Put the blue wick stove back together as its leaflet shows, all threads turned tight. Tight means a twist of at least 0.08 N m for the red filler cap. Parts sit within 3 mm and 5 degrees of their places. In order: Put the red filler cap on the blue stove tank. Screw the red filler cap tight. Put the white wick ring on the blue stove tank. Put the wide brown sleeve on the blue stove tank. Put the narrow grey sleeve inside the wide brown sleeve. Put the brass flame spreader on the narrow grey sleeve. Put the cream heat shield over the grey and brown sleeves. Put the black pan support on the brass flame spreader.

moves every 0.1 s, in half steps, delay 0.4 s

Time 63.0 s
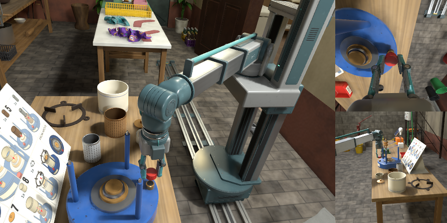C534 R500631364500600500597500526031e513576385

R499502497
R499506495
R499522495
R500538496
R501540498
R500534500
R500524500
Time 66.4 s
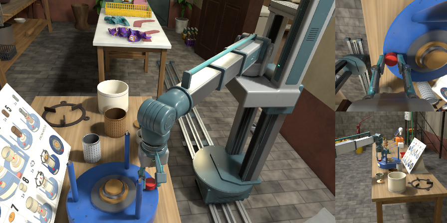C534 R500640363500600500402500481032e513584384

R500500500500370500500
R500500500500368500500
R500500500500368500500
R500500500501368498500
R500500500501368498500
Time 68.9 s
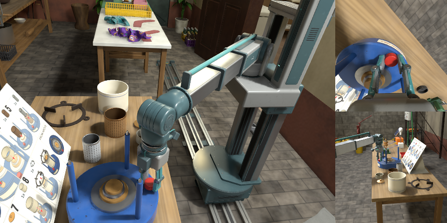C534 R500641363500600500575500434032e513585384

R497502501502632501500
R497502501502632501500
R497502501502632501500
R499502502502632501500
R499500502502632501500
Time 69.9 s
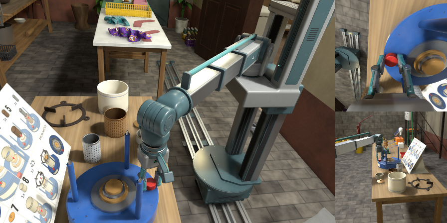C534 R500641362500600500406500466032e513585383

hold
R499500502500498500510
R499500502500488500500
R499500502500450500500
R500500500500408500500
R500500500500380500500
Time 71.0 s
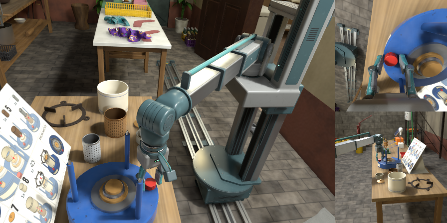C534 R500641363500600500420500440042e513585384

R500500500500368500500
R500500500500368500500
R500500500500368500500
R500500500500368500500
R500500500500368500500
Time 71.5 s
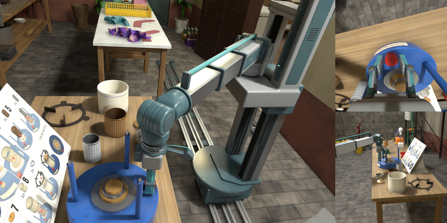C534 R500641363500600500510500401042e513585384

R500500500500368500500
R500500500500368500500
R500500500500376500485
R500500500502416501500
R500500500502468501500
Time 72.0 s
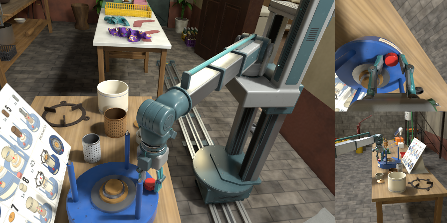C534 R499641363500600500591500458042e513585384

R501500498500536500500
R500502500500590500500
R500502500500620500500
R500502500500630500500
R498502499500632500500
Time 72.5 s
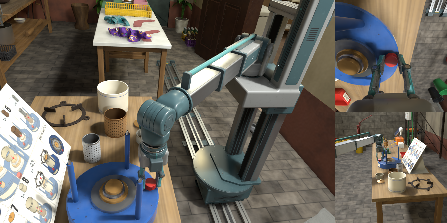C534 R500641363500600501598500521032e513585383

R498502499499632502500
R498502499501632503500
R498502499502632501500
R498502499500632500500
R497502501502632501500
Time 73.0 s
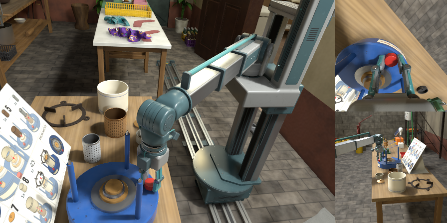C534 R500641363501600500575500434032e513585383

R497500501502632501500
R497500501502632501500
R497500501502632501500
R499500502502632501500
R499500502502632501500
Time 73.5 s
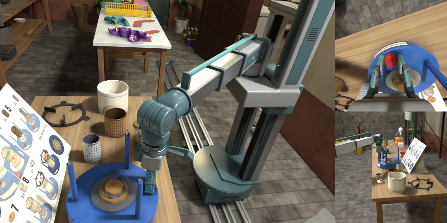C534 R500641362500600500482500402032e513585383

R499500502502624501500
R499500502500586500500
R499500502500544500500
hold
hold
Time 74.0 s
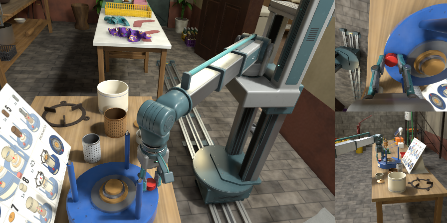C534 R500641362500600500406500465032e513585383

hold
R499500502500496500510
R499500502500488500500
R499500502500450500500
R499500502500408500500
R500500500500380500500
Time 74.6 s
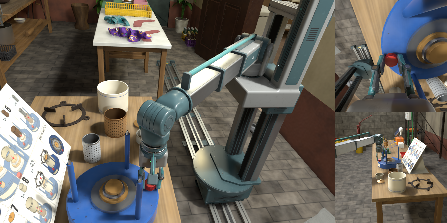C534 R500641362500600500400500493032e513585383

R500500500500370500500
R500500500500368500500
R500500500500368500500
R500500500500368500500
R500500500500368500500
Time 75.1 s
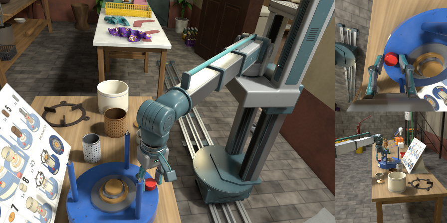C534 R499641363500600500426500432042e513585384

R500500500500368500500
R500500500500368500500
R500500500500368500500
R500500500500368500500
R500500500502368501500
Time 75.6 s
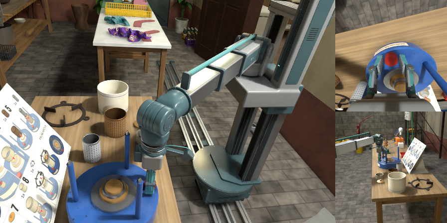C534 R499641363500600500511500401042e513585384

R500500500502368501500
R501500498500368500500
R500500500501376498485
R500500500501416498500
R500500500500470500500
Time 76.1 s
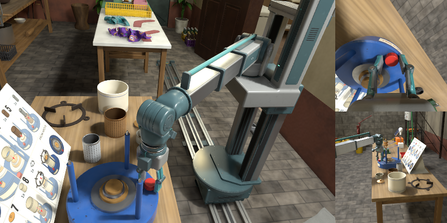C534 R499641363500600500595500468042e513585384

R500500500500538500500
R500500500499590502500
R500500500500620500500
R500500500499630502500
R498500499502632501500
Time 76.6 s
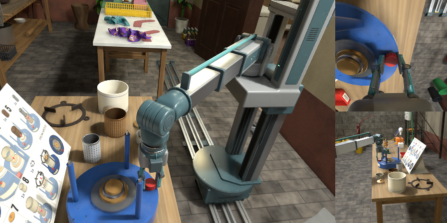C534 R500641363500600500598500521032e513585383

R498500499502632501500
R498500499502632501500
R498500499499632502500
R497500501501632503500
R497500501501632503500
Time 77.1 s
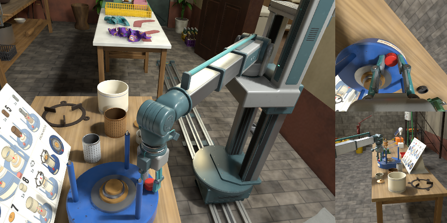C534 R500641363501600500575500434032e513585384

R497500501502632501500
R497500501502632501500
R499500502502632501500
R499500502502632501500
R499500502502632501500
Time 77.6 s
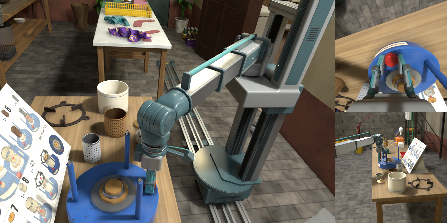C534 R500641362500600500481500402031e513585384

R499500502502624501500
R500500500499588502500
hold
R498500499500514500505
hold
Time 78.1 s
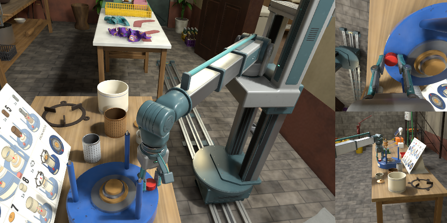C534 R500641363501600501406501465032e513585383

hold
hold
hold
R500500500498502499511
hold
R500500500500502500500
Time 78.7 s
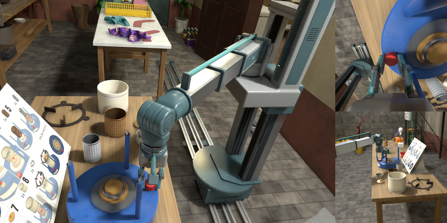C534 R500641363500600501400500492032e513585383

hold
hold
hold
R500500500500454500500
R500500500500410500500
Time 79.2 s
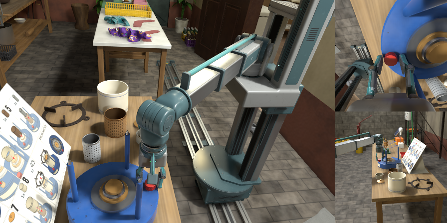C534 R499641363500600500400500493043e513585384

R500500500500380500500
R500500500500372500500
R500500500498370499500
R500500500501370498500
R500500500501370498500
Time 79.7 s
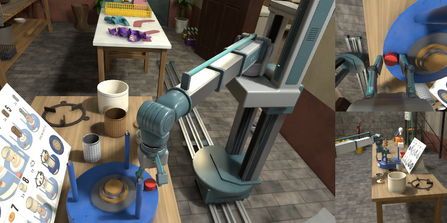C534 R499641363500600501408500460043e513585383

R500500500500370500500
R500500500500370500500
R500500500500372500500
R500500500500372500500
R500500500501370498500
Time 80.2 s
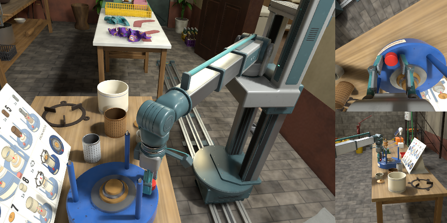C534 R500641363500600501486501401043e513585383

R500500500501370498500
R500500500500370500500
R500500500500370500500
R500500500500370500500
R500500500500370500500
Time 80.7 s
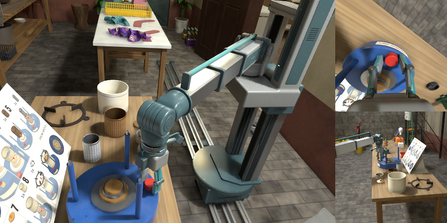C534 R500641363500600501577500436043e513585383

R500498500500378500500
R500484500500416500500
R500464500500458500500
R500444500497480501500
R500430504495480504500
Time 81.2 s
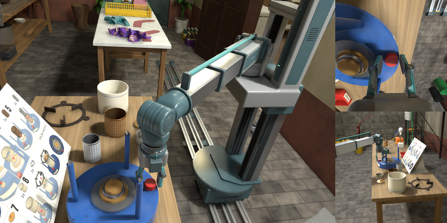C534 R499641363500600500595500532043e513585383

R498424515492472509500
R498424527490466513506
R497430542489462515500
R494438554488460516516
R493448568490460517500
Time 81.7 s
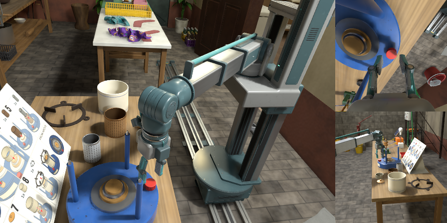C534 R499631363498600498578502562043e514577384

R493458577492460518520
R493468581493460521500
R492478586494462522511
R493486588496462523500
R492494590497464526514
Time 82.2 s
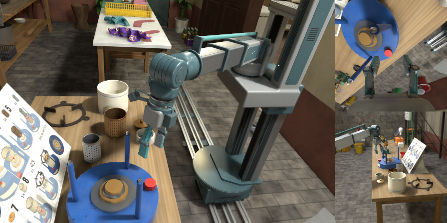C534 R498616374488599488555517582062e518565399

R492502590497464526500
R490508589498464527510
R491514587501464526500
R492520586505466528500
R493526584506466529500
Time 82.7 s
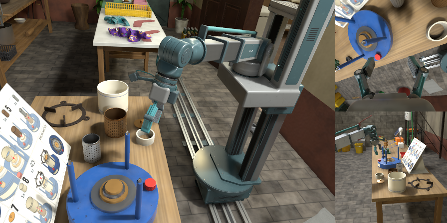C534 R496612394476595478524528593087e524563423

R493532581505468531500
R493540577508468530500
R494546570508468530500
R495552562511468529500
R497556554513468530500
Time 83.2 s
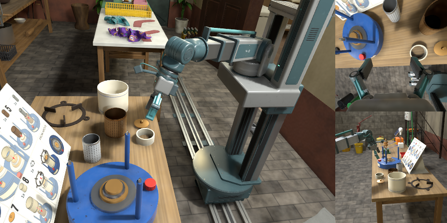C534 R494616414464588471491528596092e530569446

R496560544513470530500
R497562533514470529500
R498560520513472526500
R498554511513476521500
R500546504508484514500
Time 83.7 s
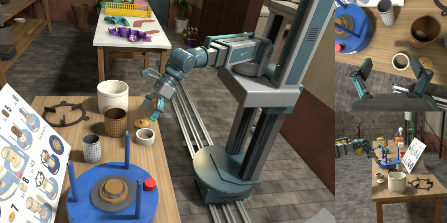C534 R492628428452581466462516591092e537582464

R501538503
R500524500
R500512500
hold
hold
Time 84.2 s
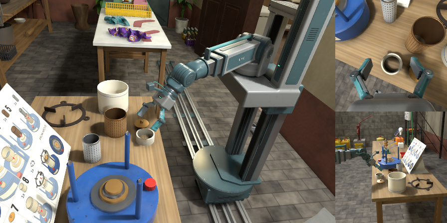C534 R492640432445575463444500583092e541596470

hold
R500520500
R500540500
R500552500
R500550500
R500540500
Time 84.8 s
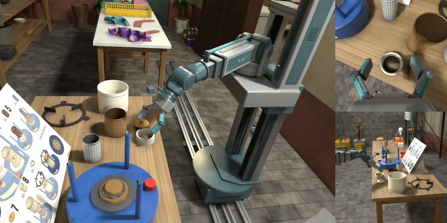C534 R492643432445574462444500583092e541598471

R500528500502500501469
R500516500
R500510500
hold
hold
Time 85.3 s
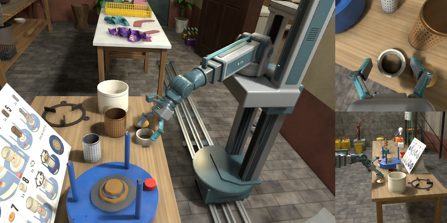C534 R492652432445574462444500583092e541606470

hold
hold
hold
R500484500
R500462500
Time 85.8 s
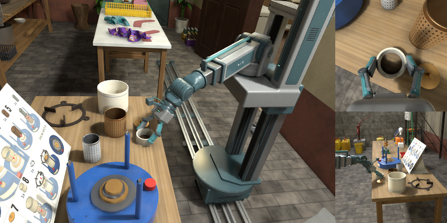C534 R491654432444574463444499583072e541608470

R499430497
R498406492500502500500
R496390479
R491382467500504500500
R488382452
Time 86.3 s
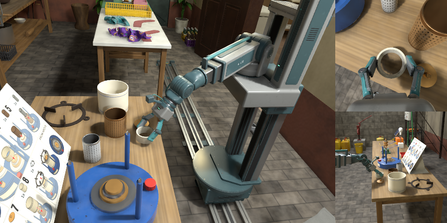C534 R492650432445575463444499583072e541606470

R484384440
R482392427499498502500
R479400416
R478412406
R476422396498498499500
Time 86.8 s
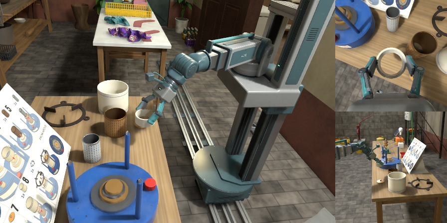C534 R490625425444575464446499584072e540586465

R474434388498496499500
R472444385
R470460379499496502500
R471474375
R472494373500498500500
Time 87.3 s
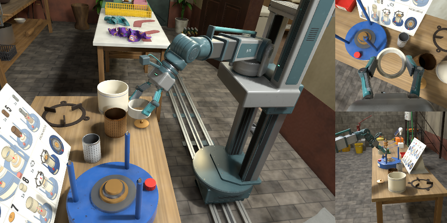C534 R486604405445575463444500583072e534568447

R470516376500498500500
R472542385
R475566395
R482590416
R488606437500502500500
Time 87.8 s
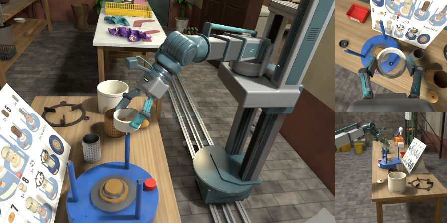C534 R480597377445575462443500582072e526560421

R491608463
R495598481500504500500
R500576493
R501554498
R500530500
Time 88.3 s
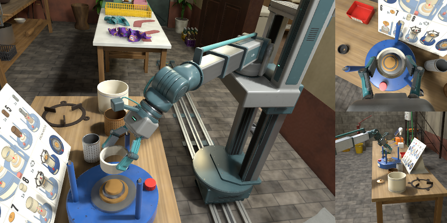C534 R475615356445575462443500582072e520573400

hold
hold
hold
R500508500
R500518500
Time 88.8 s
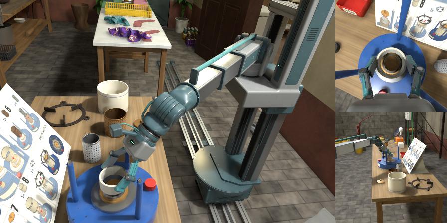C534 R475630355445575463444499583072e520587397

R500524500499500502500
R500524500
R500522500
R500518500
R500512500
hold
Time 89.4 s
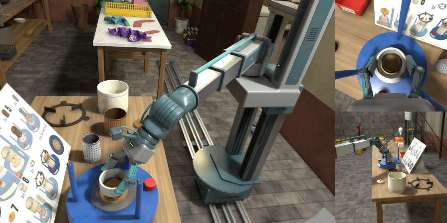C534 R475632355444574463444499583072e520590397

hold
R500502500500500500512
hold
hold
hold
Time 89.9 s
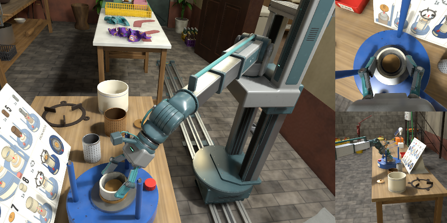C534 R475635355444574463444499583072e520593397

hold
hold
hold
hold
R500482500
R500460500
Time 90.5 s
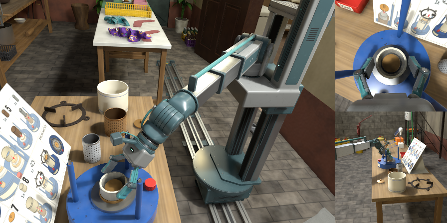C534 R475636355444574463444499583084e520593397

R501430503500498500500
R499410509
R496392523500496500500
R494386543
R491396568499500502500
R485412591499502502512
R484436608499504502500
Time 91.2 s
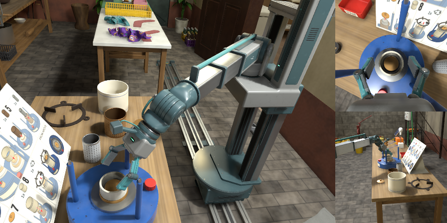C534 R475625355444574462443499582084e520584398

R481456621497504501500
R482478628499506502500
R481494630499508502500
R479508629499508502500
R480520627499508502500
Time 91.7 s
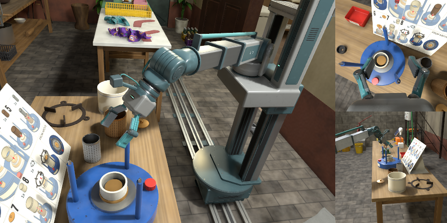C534 R472603371444573462443500582085e519565413

R480530627499508502500
R481536625499508502500
R482544623499510502500
R483552622499510502500
R484562616501508503500
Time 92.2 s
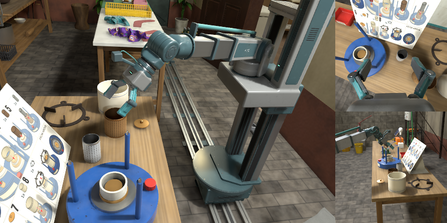C534 R467602400441572464448500585096e517565439

R485570607501508503500
R488576585
R490576561500504500500
R494566534
R498550515
